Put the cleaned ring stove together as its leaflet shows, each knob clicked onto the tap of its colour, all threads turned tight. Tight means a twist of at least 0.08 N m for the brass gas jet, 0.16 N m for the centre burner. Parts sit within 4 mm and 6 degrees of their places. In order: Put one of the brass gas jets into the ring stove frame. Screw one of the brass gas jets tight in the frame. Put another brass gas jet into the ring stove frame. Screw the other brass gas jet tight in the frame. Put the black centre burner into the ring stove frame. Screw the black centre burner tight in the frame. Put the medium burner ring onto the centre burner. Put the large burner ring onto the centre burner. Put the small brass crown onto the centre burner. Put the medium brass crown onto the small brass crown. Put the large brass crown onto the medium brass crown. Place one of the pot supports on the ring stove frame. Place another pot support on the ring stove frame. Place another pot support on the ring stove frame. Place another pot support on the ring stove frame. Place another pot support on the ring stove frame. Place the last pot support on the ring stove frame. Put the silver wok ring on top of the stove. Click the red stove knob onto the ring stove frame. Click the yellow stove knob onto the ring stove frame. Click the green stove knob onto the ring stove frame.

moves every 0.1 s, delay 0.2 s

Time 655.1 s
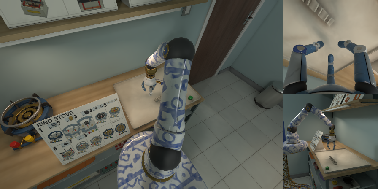C552 R521672396500600500419500441045t500470646i526515646m474515647e534555336

R557504500500510500500
R556504500500509500500
R557505500500510499500
R557505500500510499500
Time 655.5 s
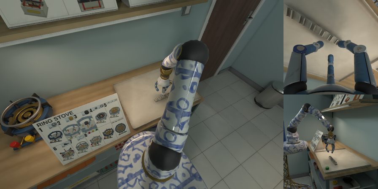C552 R545674396499600500412499453045t500470646i526515646m474515647e545557335

R557505500500510500500
R557505500500510500500
R558505500500510499500
R556505500500510499500
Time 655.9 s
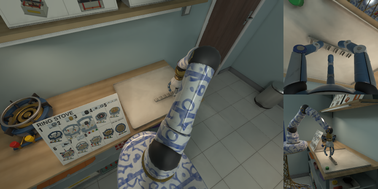C552 R569676396499600500406499466045t500470646i526515646m474515647e556562334

R552505500501509500500
R548507500501508500500
R540508500500507499500
R532510501500506499500
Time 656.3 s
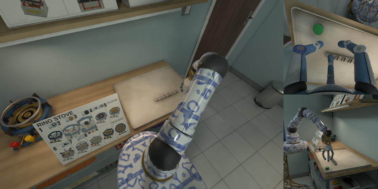C552 R591678396499600500402499479045t500470646i526515646m474515647e566570334

R518511501
R508511500
R502507500
hold
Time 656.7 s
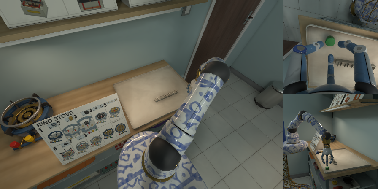C552 R600683396500600500401500484045t500470646i526515646m474515647e570576335

hold
R499500500500501500500
hold
hold
R501509499
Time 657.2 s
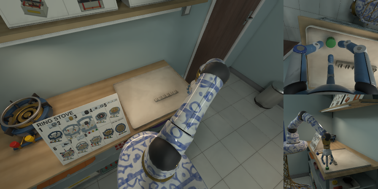C552 R600684396500600500401500485045t500470646i526515646m474515647e570577335

R501517499
R501519499
R500515499
R500508499
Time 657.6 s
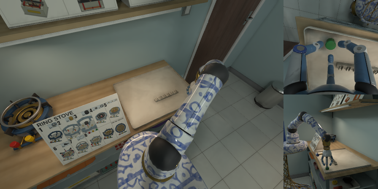C552 R600688396500600500401500485045t500470646i526515646m474515647e571580336

R500503500
hold
hold
Rt500502500i498499500m503498500
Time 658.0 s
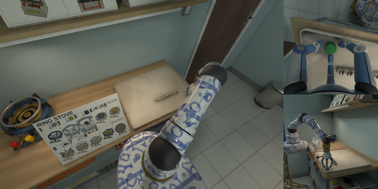C552 R600691396500600500401500485045t500470646i526515646m474515647e571581336

Rt500504500i496498500m505497500
hold
Rt500504500i496498500m505497500
Rt500504500i496498500m505497500
Rt500504500i496498500m505497500
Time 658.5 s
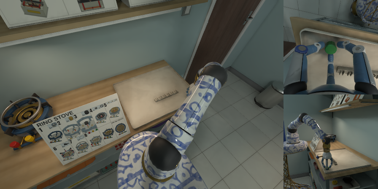C552 R600691396500600500401500485036t500474646i523513646m478512647e571581336

Rt500504500i496497500m505497500
Rt500501500i499499500m502499499
Rt500508497i489494495m512493494
Rt500516492i480488488m521488487
Rt500521489i474485483m527485482
